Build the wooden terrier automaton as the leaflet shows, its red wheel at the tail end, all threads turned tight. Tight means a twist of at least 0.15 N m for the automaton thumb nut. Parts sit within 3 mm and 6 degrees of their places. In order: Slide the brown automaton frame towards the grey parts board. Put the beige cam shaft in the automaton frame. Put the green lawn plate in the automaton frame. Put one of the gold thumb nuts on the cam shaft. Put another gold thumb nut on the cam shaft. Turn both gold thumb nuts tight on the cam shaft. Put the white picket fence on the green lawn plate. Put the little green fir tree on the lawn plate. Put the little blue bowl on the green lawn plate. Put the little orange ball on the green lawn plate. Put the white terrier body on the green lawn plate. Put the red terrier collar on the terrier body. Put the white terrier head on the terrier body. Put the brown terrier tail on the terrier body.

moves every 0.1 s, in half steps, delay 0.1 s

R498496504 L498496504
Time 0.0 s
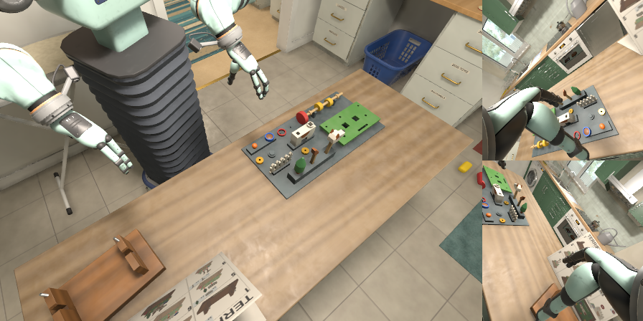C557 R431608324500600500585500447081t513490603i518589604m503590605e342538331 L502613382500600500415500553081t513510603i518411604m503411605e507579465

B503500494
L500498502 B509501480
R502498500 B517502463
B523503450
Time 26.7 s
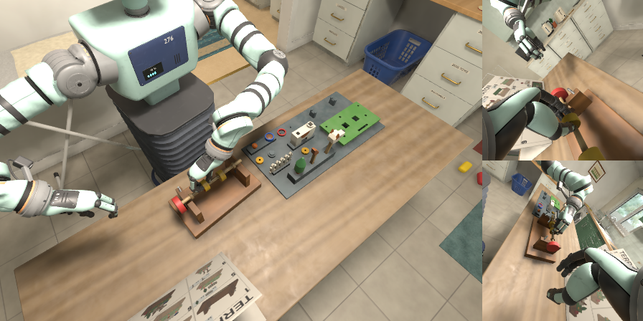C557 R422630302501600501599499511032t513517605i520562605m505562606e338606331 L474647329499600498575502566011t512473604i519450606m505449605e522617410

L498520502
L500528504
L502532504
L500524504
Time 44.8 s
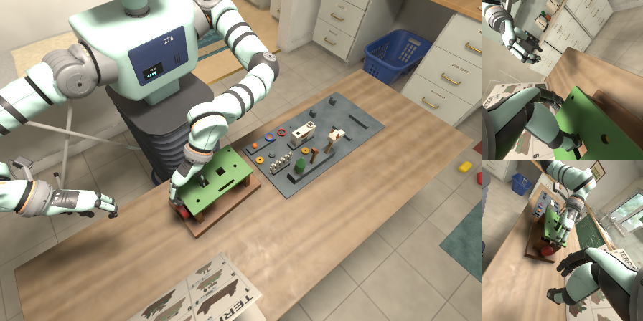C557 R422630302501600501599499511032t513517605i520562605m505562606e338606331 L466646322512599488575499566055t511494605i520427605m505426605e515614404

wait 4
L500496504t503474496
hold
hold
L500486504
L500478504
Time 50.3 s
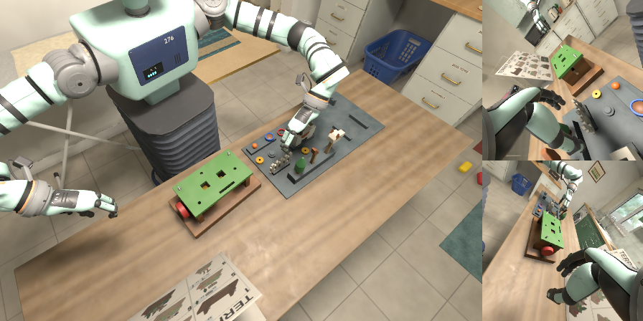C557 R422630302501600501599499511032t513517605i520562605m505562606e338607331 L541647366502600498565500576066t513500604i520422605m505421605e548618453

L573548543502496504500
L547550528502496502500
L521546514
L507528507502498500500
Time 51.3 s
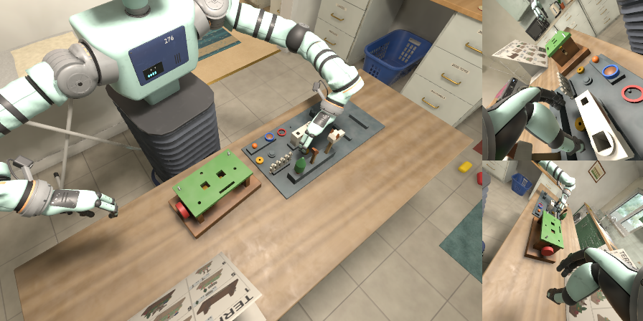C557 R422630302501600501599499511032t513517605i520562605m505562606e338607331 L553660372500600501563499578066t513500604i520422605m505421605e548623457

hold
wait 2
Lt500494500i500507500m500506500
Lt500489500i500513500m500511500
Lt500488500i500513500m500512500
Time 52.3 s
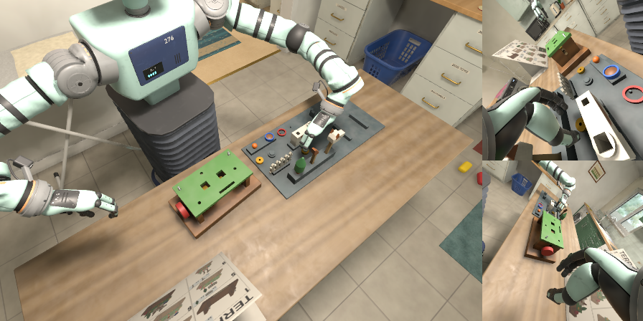C557 R422630302501600500599499511032t513517605i520562605m505562606e338607331 L553660372500600501563499578038t513487605i520436605m505436605e548623457

L496532504498500500500t500491499i499504500m500505499
L498536504t500499500i499500500m500501500
L498532502t500491499i500505500m500505499
L498526502t500502500i500499500m500498500
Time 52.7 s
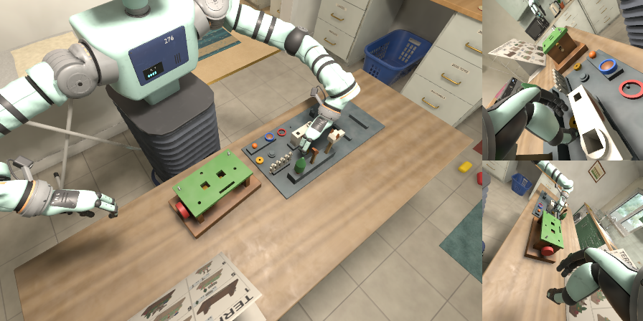C557 R422630302501600500599499511032t513517605i520562605m505562606e338607331 L552667372500600500563500578032t513482604i519438605m505439605e546628458

L498518502
L498508502m500497501
hold
L500498504
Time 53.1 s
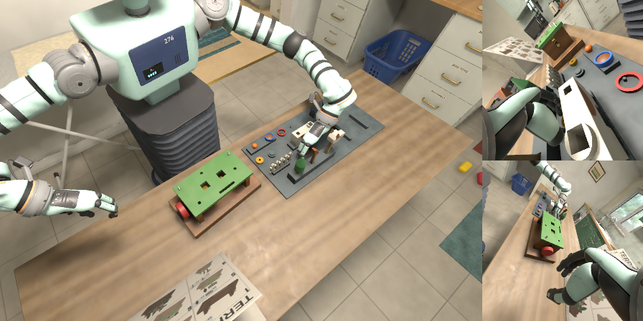C557 R422630302501600500599499511032t513517605i520562605m505562606e338607331 L552671372500600500563500578034t513484604i520437605m505437605e546629457

hold
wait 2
Lt500496501i500504501m500505500
hold
Lt500496500i500505500m500506500
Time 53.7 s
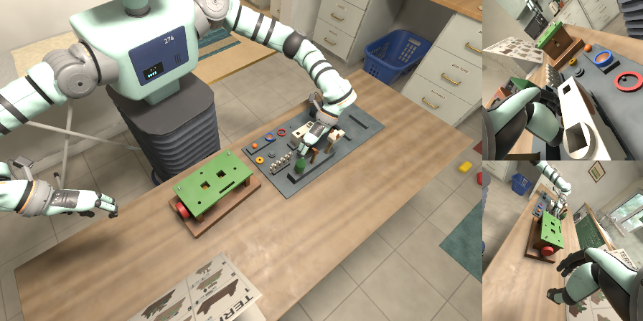C557 R422630302501600501599499511032t513517605i520562605m505562606e338607331 L552671372500600500563500578031t513482604i520439606m505439606e546629458

Lt500495500i500507500m500506500
Lt500495500
Lt501490497i500506498m500504498
Lt502478492i499511496m500510495
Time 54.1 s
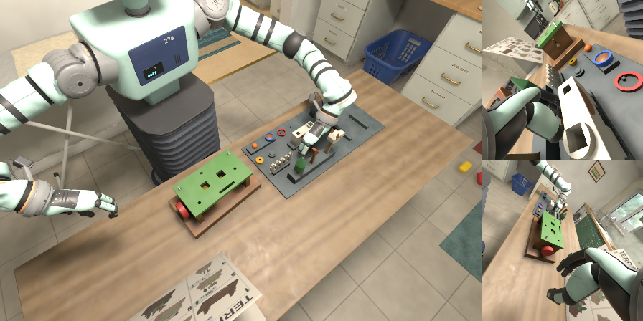C557 R422630302501600500599499511032t513517605i520562605m505562606e338607331 L552671372500600500563500578020t513478605i520445606m505445606e546629458

Lt502476491i499512496m500511495
Li498512496
Lt502477491i498512496m499512495
L500486502t502478491i498511496m499511495
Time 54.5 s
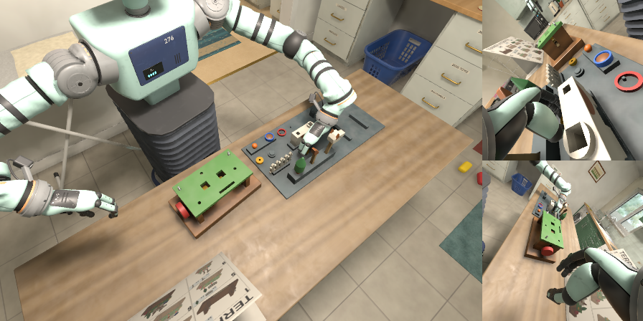C557 R422630302501600500599499511032t513517605i520562605m505562606e338607331 L552671372500600500563500578016t513475604i520447605m506446605e546629458

L500464502t502481493i498510497m499510496
L494440501500496500500t501483494i498509497m500509496
L485418495500490500500t501485495i498508497m500508497
L467416487500484500500t501487496i499507498m500507498
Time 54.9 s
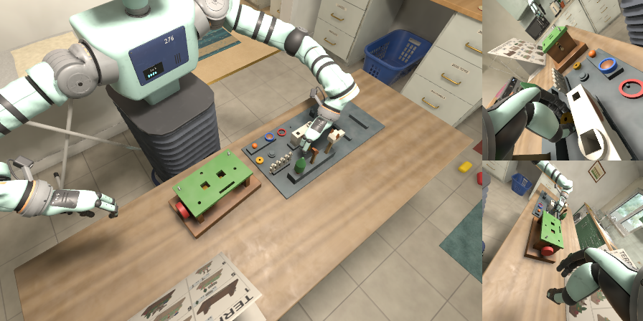C557 R422630302500600501599499511032t513517605i520562605m505562606e338607331 L551661372500600500561500580016t513475604i520446605m505446605e548623458

L441430476500480500500t501488496i499506498m499506498
L424446465500478500500t501488497
L414462460498476500500
L410474459498476500500t501486496i499507498m500507497
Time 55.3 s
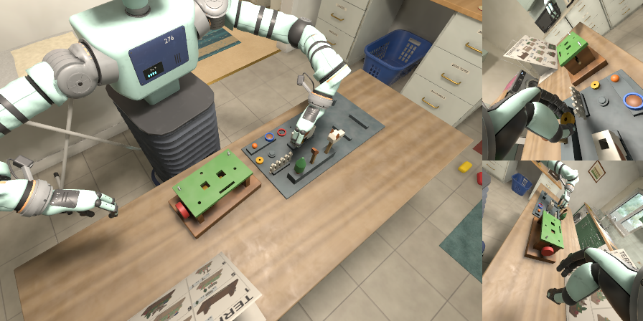C557 R422630302500600500599499511032t513517605i520562605m505562606e338607331 L538648365501600500547499588017t513476604i520446605m505445605e549617455

L410480461500476502500t501485495i499508498
L408482461498476502500t501484495i499509498m500508497
L408484459498476500500
L408484459498474500500
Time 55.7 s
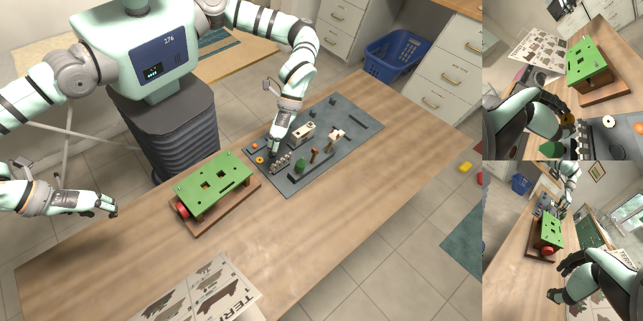C557 R422630302500600500599500511032t513517605i520562605m505562606e338606331 L517644355501600500530500596017t513475604i520447605m505446605e546614444

L410484461498474502500t501486496i499507498
L410484461500476502500t501487497m500507498
L410482459500476500500t501488497i499506498m500506498
L408482459498476500500t501489497e450482422
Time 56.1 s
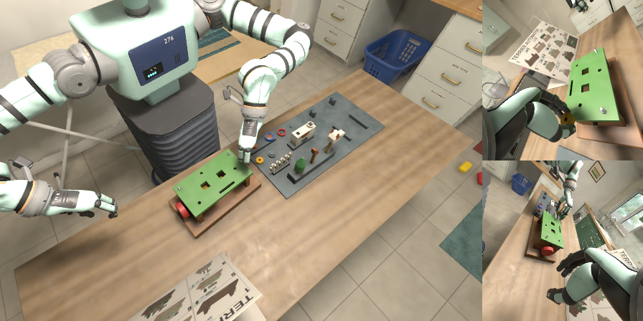C557 R422630302500600500599500511032t513517605i520562605m505562606e338606331 L497641345501600500511499599017t513476604i520447605m505446605e539608427

L408482461498476500500t501491497i499505498m500504498
L410484461498476500500t501492498i499504499m500503499
L410484461498476500500t501493498i499503499
L410488461498476500500t501490498i499504499m500505499
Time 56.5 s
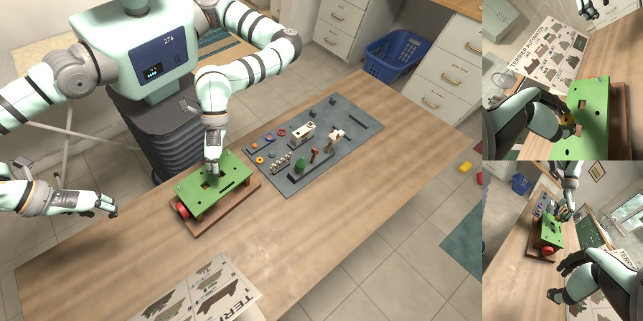C557 R422630302500600501599500511032t513517605i520562605m505562606e338606331 L476638335501600500492500600018t513476604i520447605m505445605e524602410

L410494461498476502500t501488497i499506498m500506498
L427508469498478502500
L456526482498484500500
L481528494498492500500t501490497
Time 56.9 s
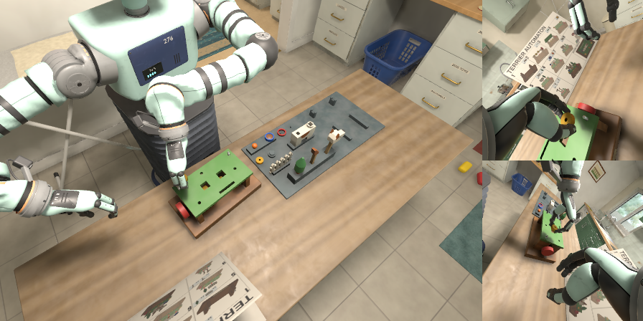C557 R422630302501600501599499511032t513517605i520562605m505562606e338606331 L459639326501600500475500597017t513476604i520447605m505446605e508600399

Li499505499m500505498
L502500504
L500498504
hold
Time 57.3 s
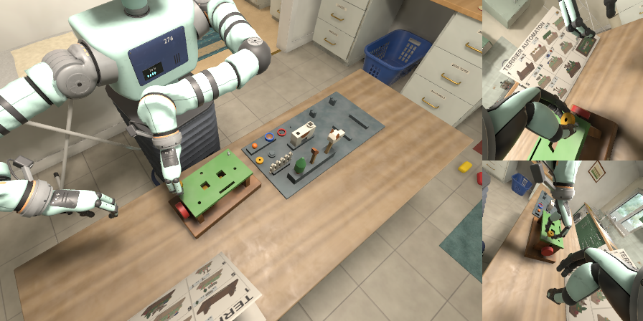C557 R422630302500600500599500511032t513517605i520562605m505562606e338606331 L458643326500600499473501596018t513476604i520446605m506446605e507601399

hold
L498496504496500502500
L499494506494500503500
L501494506
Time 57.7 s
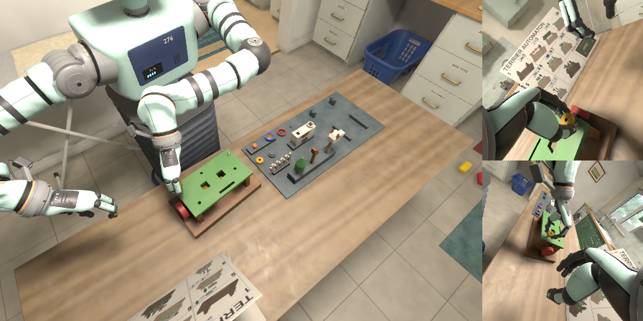C557 R422630302501600501599499511032t513517605i520562605m505562606e338606331 L457643326499600498473502596018t513476604i520446605m506446605e508601399

L500496504498498500500
hold
hold
L500498504
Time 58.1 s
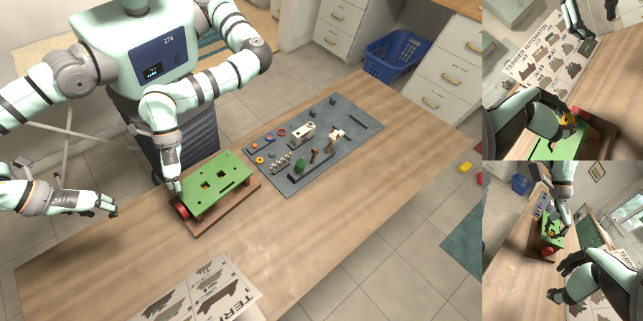C557 R422630302501600501599499511032t513517605i520562605m505562606e338606331 L457642326499600496472503596018t513476604i520446605m506446605e508601399

L501500506
L500502504498500500500
L500502504
L498504504
